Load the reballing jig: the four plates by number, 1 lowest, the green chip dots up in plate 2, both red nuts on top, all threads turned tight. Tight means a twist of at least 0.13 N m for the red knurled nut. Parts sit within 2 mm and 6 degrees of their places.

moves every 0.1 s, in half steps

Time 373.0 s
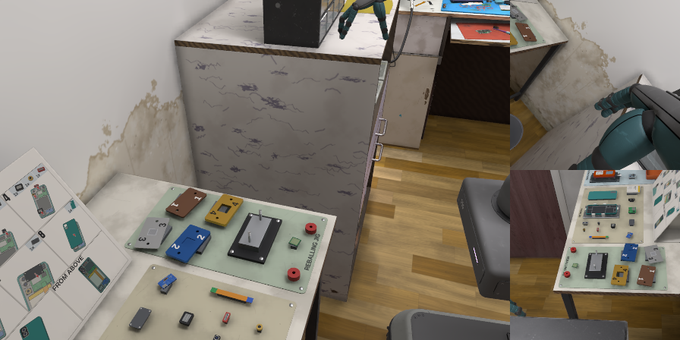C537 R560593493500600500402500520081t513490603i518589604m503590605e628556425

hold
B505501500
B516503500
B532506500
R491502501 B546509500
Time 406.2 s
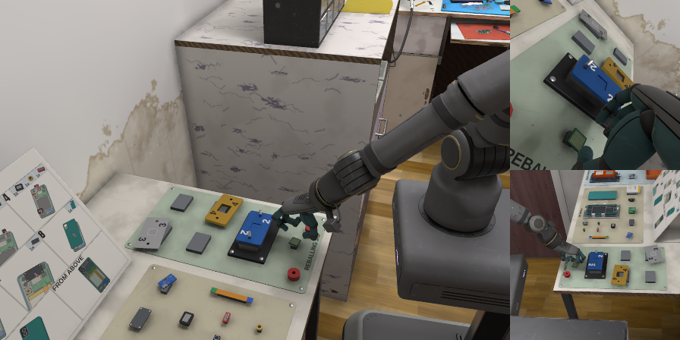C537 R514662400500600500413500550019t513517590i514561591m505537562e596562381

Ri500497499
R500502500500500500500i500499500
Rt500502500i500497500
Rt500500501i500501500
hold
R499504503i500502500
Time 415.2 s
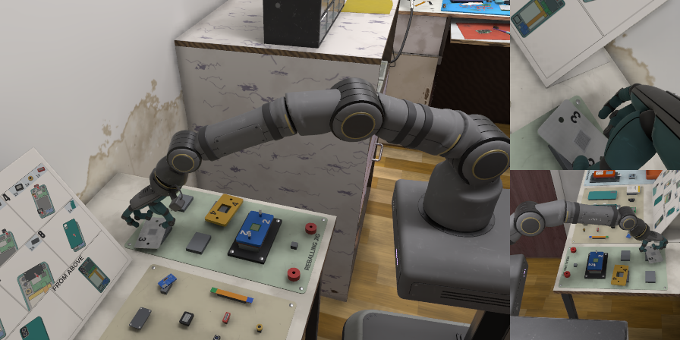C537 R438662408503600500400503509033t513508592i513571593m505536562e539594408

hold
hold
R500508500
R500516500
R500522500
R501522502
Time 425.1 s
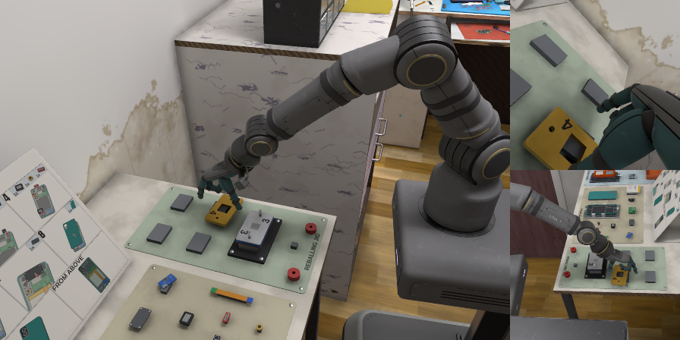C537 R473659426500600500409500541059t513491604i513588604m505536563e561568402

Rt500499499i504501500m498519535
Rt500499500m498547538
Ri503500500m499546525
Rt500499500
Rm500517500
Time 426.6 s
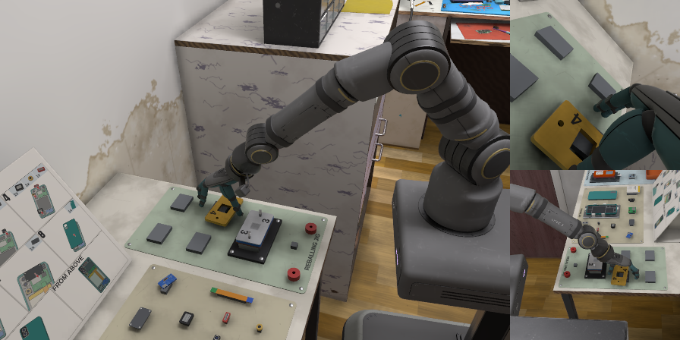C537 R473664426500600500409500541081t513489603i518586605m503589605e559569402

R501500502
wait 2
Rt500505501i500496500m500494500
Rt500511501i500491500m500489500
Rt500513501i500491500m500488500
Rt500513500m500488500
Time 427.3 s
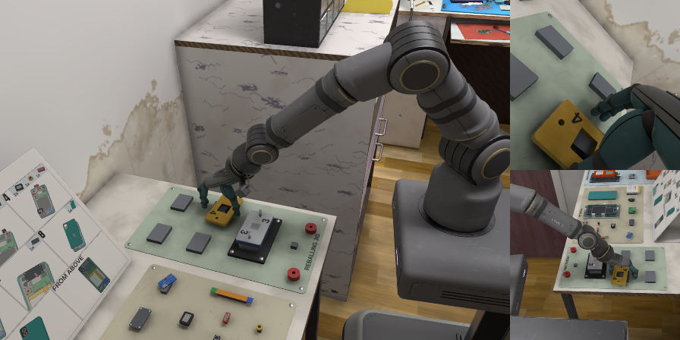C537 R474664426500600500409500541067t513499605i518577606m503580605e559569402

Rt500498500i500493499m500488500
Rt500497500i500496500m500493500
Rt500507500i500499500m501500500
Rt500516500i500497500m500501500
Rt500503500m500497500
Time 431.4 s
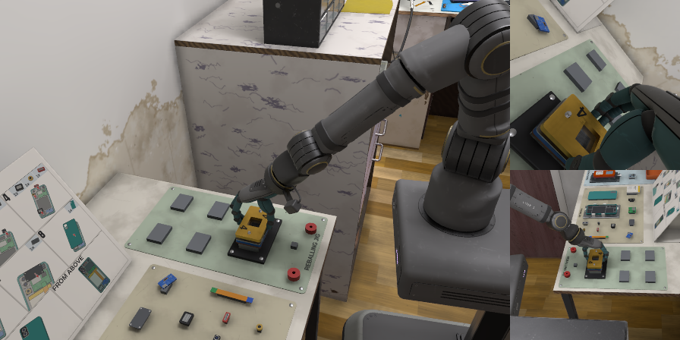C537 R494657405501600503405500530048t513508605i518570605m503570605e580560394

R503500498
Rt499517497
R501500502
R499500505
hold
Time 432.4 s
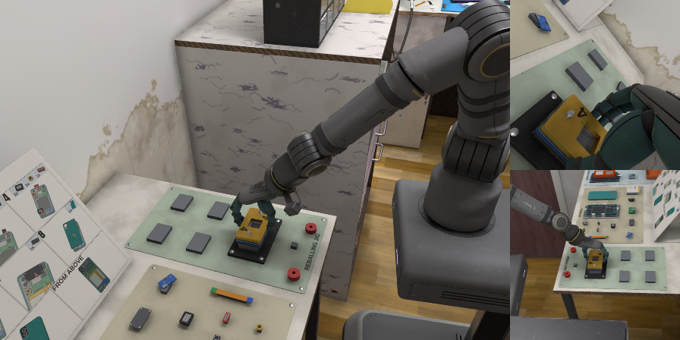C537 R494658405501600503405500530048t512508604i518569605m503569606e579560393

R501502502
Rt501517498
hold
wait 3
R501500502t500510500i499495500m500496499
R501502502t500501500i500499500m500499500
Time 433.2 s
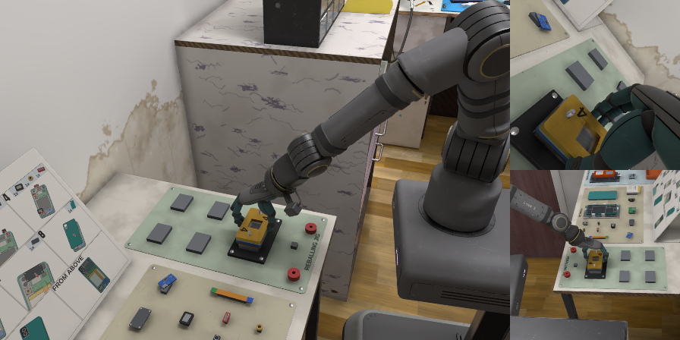C537 R494658405501600503405500530049t513508604i518570605m503569606e579561393

R501500502t500499500i500501500m500501500
R501496502t500499500i500501500m500502500
R501482502t500498500i500502500m500502500
R507468503500504500500t500497500i500502500m500502500
R529458506498516501500t500496500i500505500m500504500e549486501
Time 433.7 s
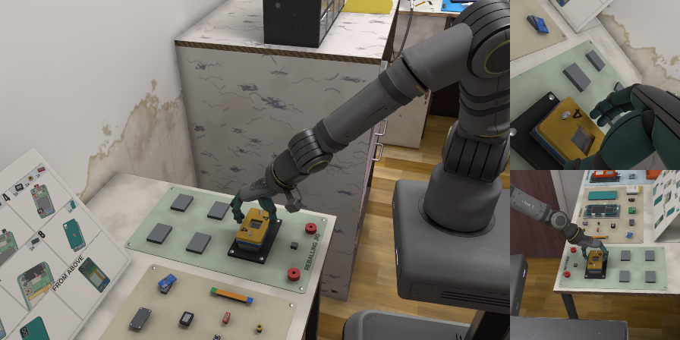C537 R494655405501600503405500531055t513505604i518573605m503573606e581560394

R556460509498530501500i500503500e569486494
R583474511498538501500
R597488515500540500500
R606498518500542500500t500501500
R608504517498542501500
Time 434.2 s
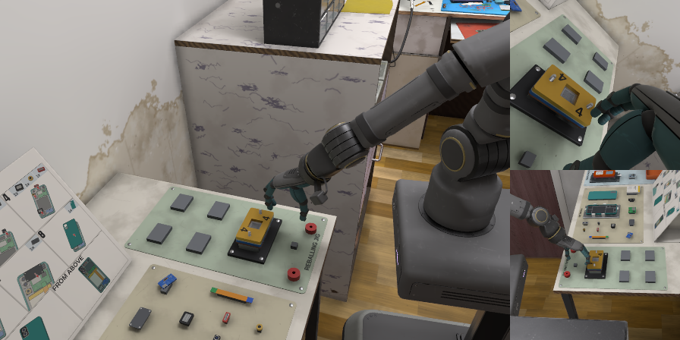C537 R510651407501600502415499553060t513503604i518575605m503576606e597558391

R590522514498544501500
R563540512498544501500e523520456
R533548508500544500500e484518458
R513542506500540500500e469516463
R504526502500530500500e474514471
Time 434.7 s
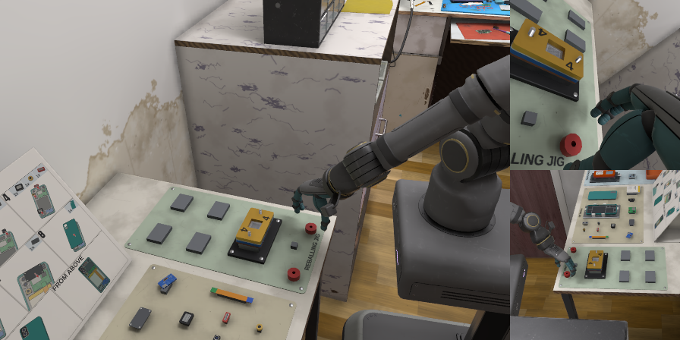C537 R523658409500600501437499578060t513503604i518575605m503576606e603562382

R501514502e484508484
Re494502494
hold
hold
R498504501t500503500i500498500m500498500
R498508501497500499500t500509500i500492500m500492500
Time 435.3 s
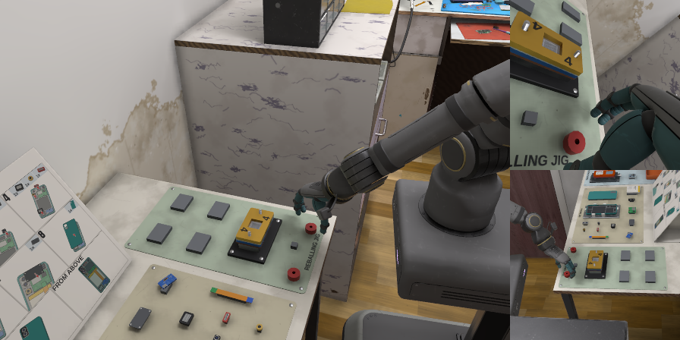C537 R523660409500600501441499581059t513504604i518575605m503575606e601563380

R498512501t500512500i500488500m500488500
R499514503t500503500i500498500m500499499
R499518503t500508499i500496499m500498499
R499520503t500502500i500497500m500496500
R498518501i500497500m500497500
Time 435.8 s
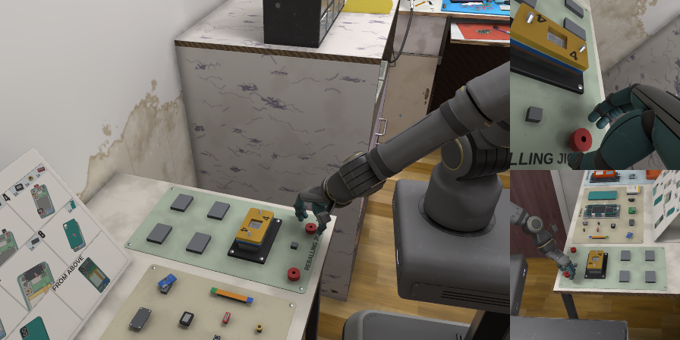C537 R523663409500600500441500581039t513515604i518566605m503567605e598563379

R498514501t500508499i500493499m500495499
R498508501t500499500i500499500m500499500
Rt500505500i500496500m500497500
Rt500497501i500502501m500499501
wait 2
Rt500503500i500496500m500497500
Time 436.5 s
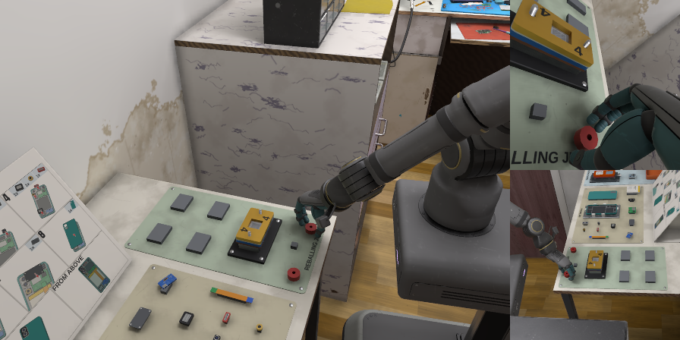C537 R523665409500600500441500581034t513516605i518563606m503563605e597564377

Rt500506500i500493500m500491500
Rm500494500
Rt500505500i500494500m500494500
Rt500505500i500495500m500496500
Rt500501500i500498500m500499500
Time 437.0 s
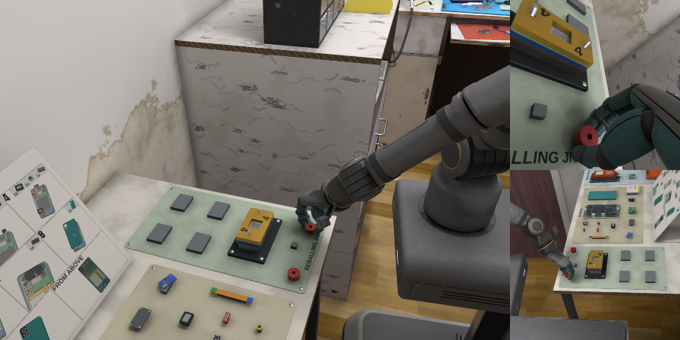C537 R523665409500600500441500581021t513522605i518555606m503554606e597564377

Rt500505499i500496499m500499499
Rt501510497i500494498m500498499
R501498502t501513496i500492497m500496498
R499488503
R498474501t501513496i499490497m500495498
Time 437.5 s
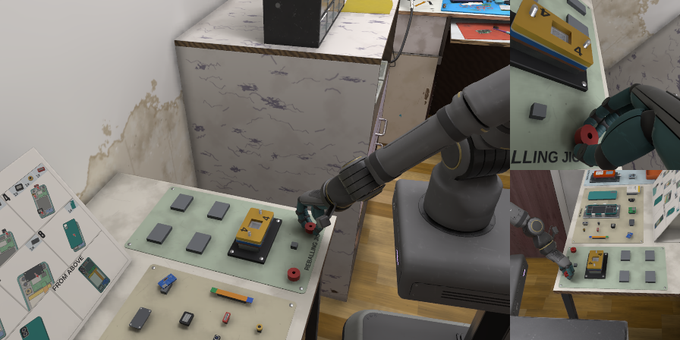C537 R523665409500600500441500581018t513523604i518555605m503554605e597564378

R497452502t501512497
R490436503t501508498i499492498m501497499
R467432508
R437440512t501510498
R407462516t501510498i500493498m500498500
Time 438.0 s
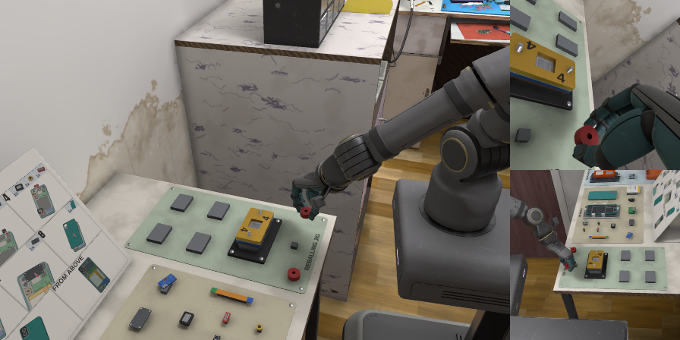C537 R519653409500600500441500581018t513523604i518554605m504553605e600561384

R395482518
R399498518
R414502516t501511497i499492498m500496499
R437504512t501513497i499491498
R457502509
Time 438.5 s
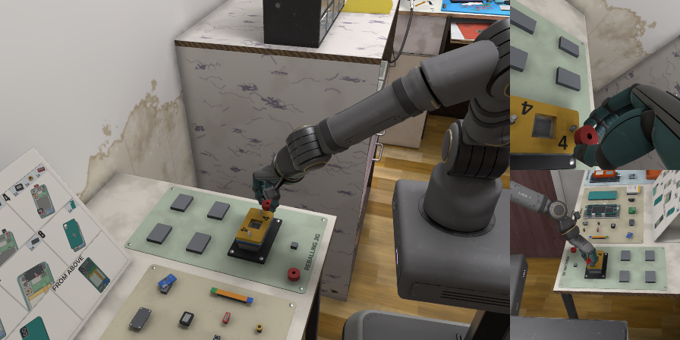C537 R499651412501600500441500581018t513523605i518554606m503553605e583563383

R477502504t501511497m500497499
Rt501509498i500492498
R497500502
Rm500498499
hold
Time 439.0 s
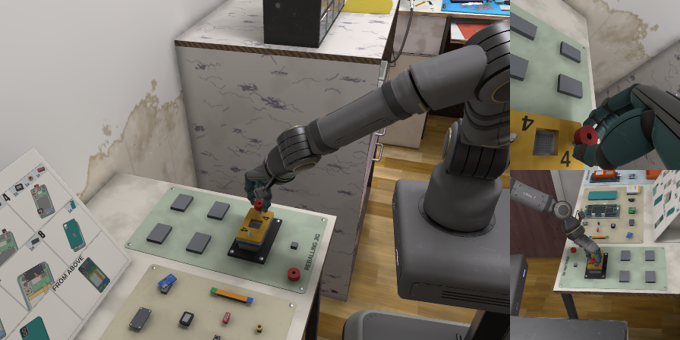C537 R496651413500600500441500581018t513523605i518554606m503553605e581564383

hold
R501502502499500503500
R501504502
R501506502500500504500
R501508502
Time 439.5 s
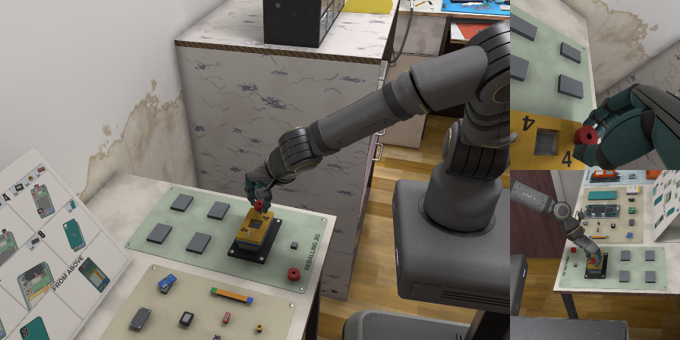C537 R496652413499600500441499581018t513523605i518554606m503553605e581564382

R501508502
R499508503
R499508503
R499506503
hold
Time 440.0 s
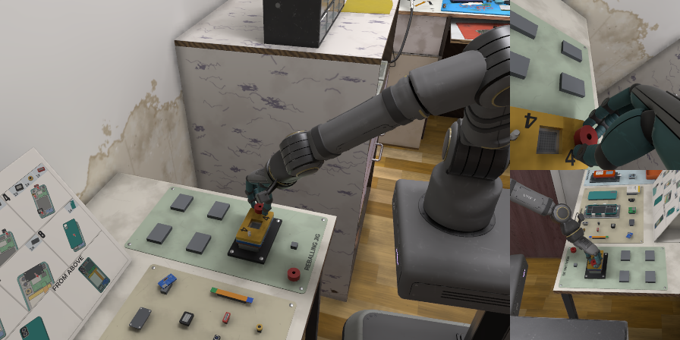C537 R497653413498600500441499581018t513523605i518554606m503553605e581565381

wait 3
R498502501
hold
hold
Rt502511497i499492497
Rt503513497i499491497m501497499
Rt503514496
hold
R496502505499500498500t501507499i499495499m500498500
R490500511500500496500t499500500i500499500m499500500
R478500513t500499500i500501500m499501500
R462502511t500499500i500503500m500502500
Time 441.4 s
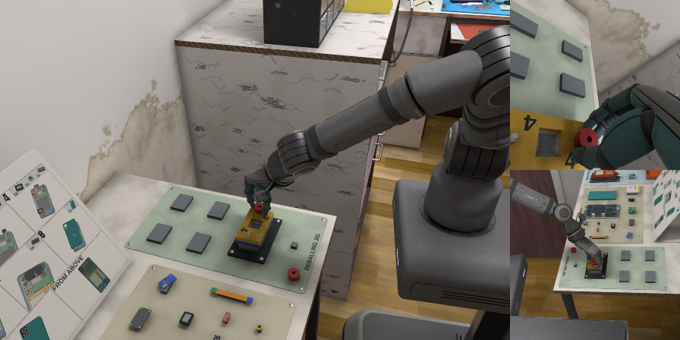C537 R495654413499600500441500581023t512518605i518553606m503553605e579565382

R455502515t501501499i500504500m500503500
R459502522t501503499i500504500m500504500
R476500535t500501499i500507500m500508500
R498500540
R519500540
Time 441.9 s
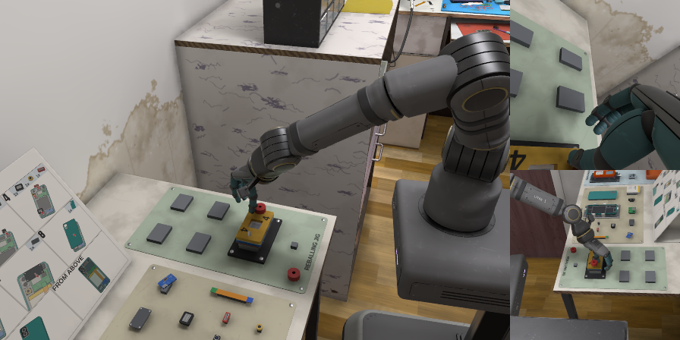C537 R489654418500600500441500581033t515515605i518561606m503561605e573567383

R537500531t497500499i500501500
R544502516t494498500
R542502492t492494500
R524502474t494492501
R503502461t497491501
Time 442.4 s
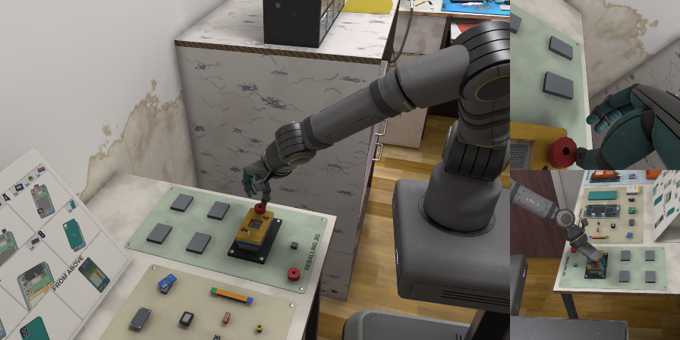C537 R496654420500600500441500581031t510519603i518562606m503563605e578565384

R481500465t499493501
R464500470t503494501
R458500488t506498501
R461500509t508503501
R475500529t507507500
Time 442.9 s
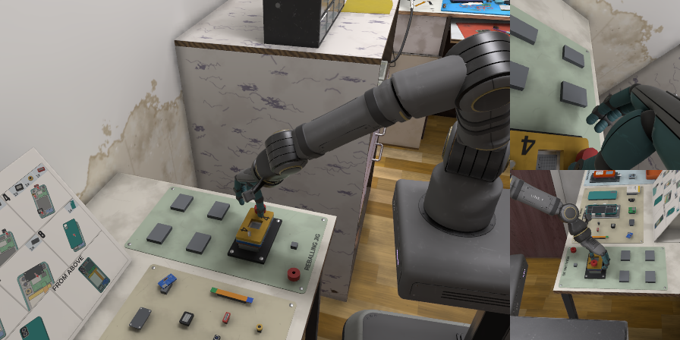C537 R490654415500600500441500581043t510507605i518562606m503563605e574567382

R496500540t505509500
R518500538t502510500
R537500531t499508500
R544502516t494506499
R541502494t492500500
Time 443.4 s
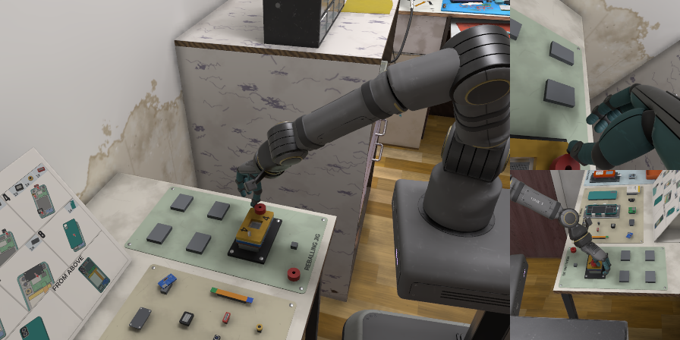C537 R493654421499600500441500581026t519523604i518562606m503563605e575565384

R524502474t492495500
R504502463t495491501
R480502463t498490501
R463500469t502490501
R456500484t508493501
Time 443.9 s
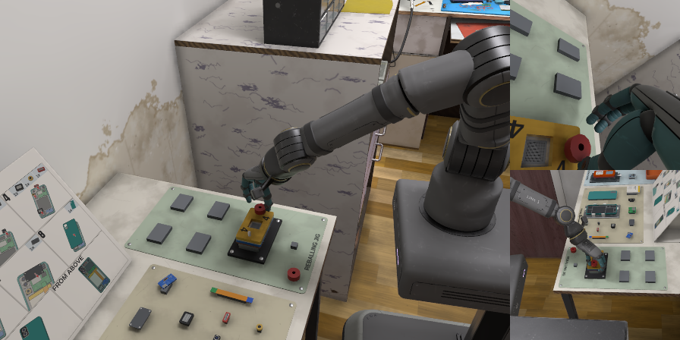C537 R494654416500600500441500581038t502511603i518562606m503563605e577566382

R457500507500500500500t512501501
R475502529t511507501
R497500539t507509501
R518500538t503509500
R537500531t499508500
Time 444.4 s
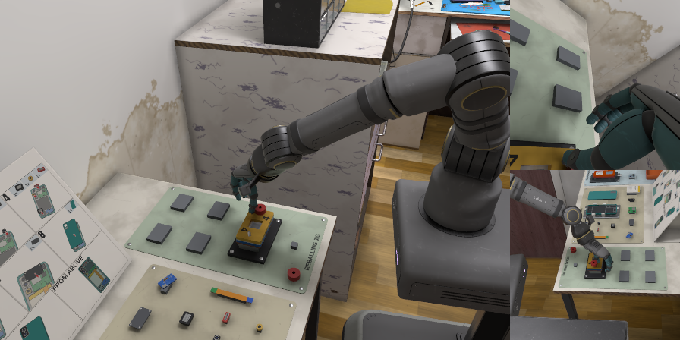C537 R490654419500600500441500581036t520514605i518562606m503563605e573567383

R543502514
R541502494t494499500
R524502474t492494501
R503502461t493490501
R481502460t496488501
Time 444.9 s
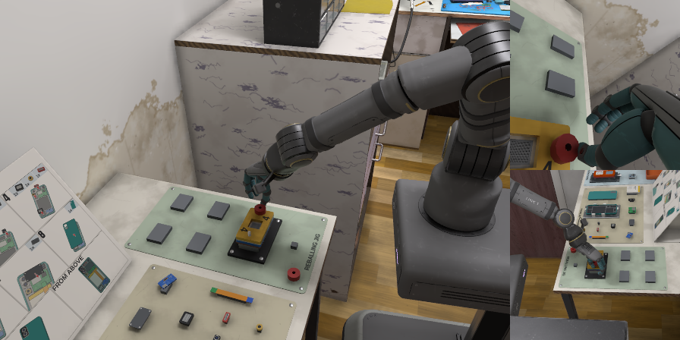C537 R496654419500600500441500581025t510524603i518562606m503563605e578565383

R463502466t501487501
R456502480t507491501
R457500498t512499501
R469500518t511506501
R487500533t508507501
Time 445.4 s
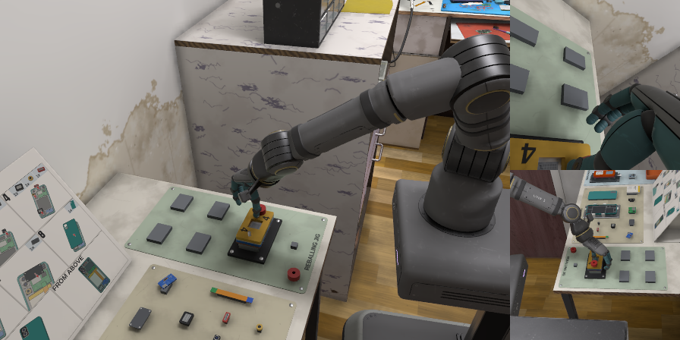C537 R489654416500600500441500581041t513509604i518562606m503563605e573568382

R507500535t503507500
R523500535t499505500
R535500528t496504500
R542500517t493501500
R540502502t492498500
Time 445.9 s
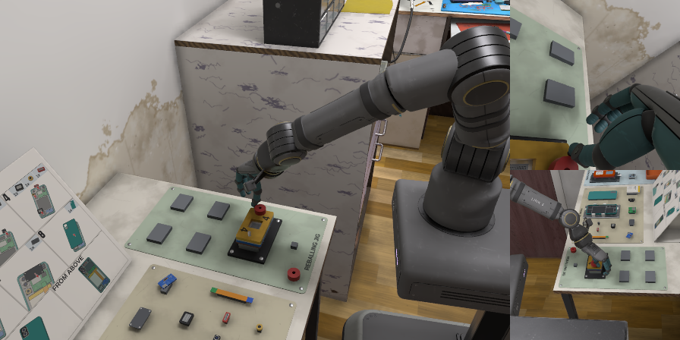C537 R493654422500600500441500581028t517521604i518562606m503563605e575566384

R530502484t493495500
R511500472t496495500
R493500465t499497500
R477500465t502498500
R464500470t505497501
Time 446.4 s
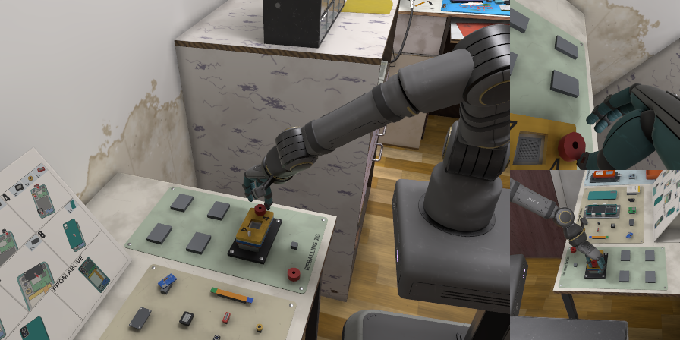C537 R495654417500600500441500581031t504519603i518562606m503563605e577566382

R456500480t510496502
R453500495t515499502
R461498509t519504502
R473498521t524510502
R489498528t528517503
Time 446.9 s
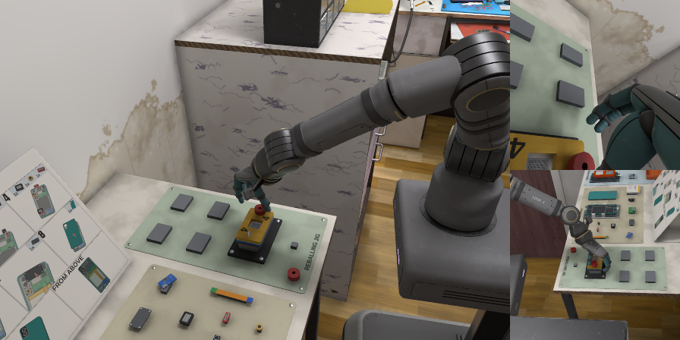C537 R491655417501600500440500580049t493501601i518562606m503563605e573568382

R505498532t532523502
R517500529t534528500
R524500521t531533497
R524500505t525536495
R514500489t518538493
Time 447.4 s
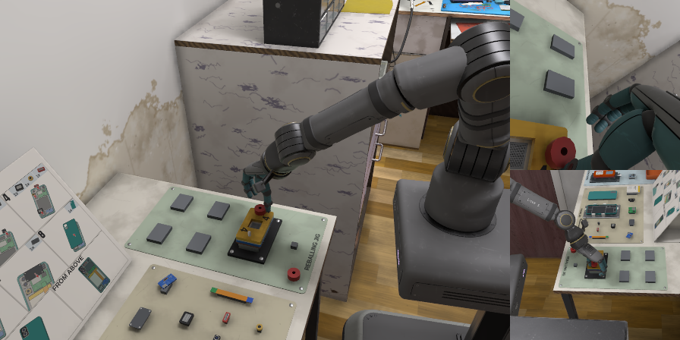C537 R496655421500600500440500580046t518503604i518562606m503563605e577565384

R500500477t513536491
R482500469t512533491
R474498464t511530491
R476498463t511527491
R486498464
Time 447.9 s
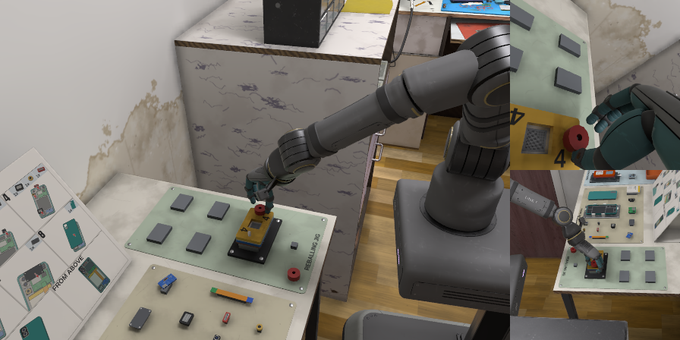C537 R497655416501600501440500580030t511520604i518562606m503563605e578566382

R499498468t517523492
R506496475t519519493
Rt518515494
Rt511509496
Rt503500500
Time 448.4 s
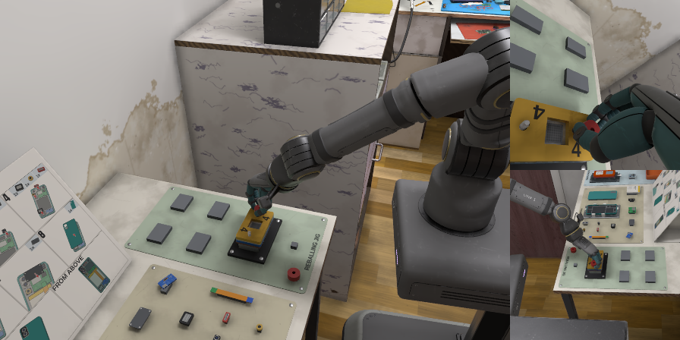C537 R498654411500600500441500581014t527537598i518564606m503563605e581565380

Rt492487505i500498499
Rt486481506i500497499
Rt486483505
Rt491498502i500499500m500494500
R503498501t496503501m500489500
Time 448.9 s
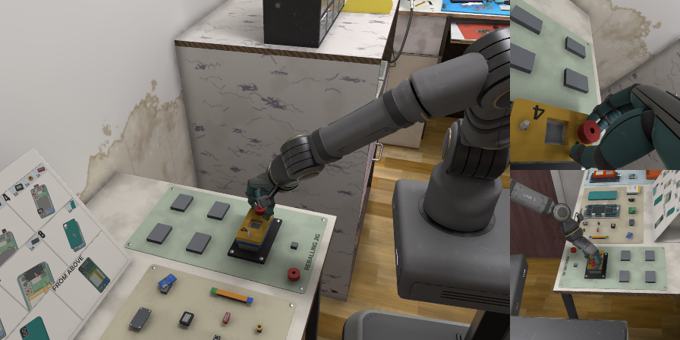C537 R498654411500600500441500581030t515520604i518564605m503562606e581565380

R502498499500510500500i500499500m500499500
R501500497500532500500t499500500i500499500m501498499
R498500497500550500500t500506498i500494499m501496498
R496500498500562500500t501517494i499487497m501490497
R496500498500566500500t503527488i499480494m500486495
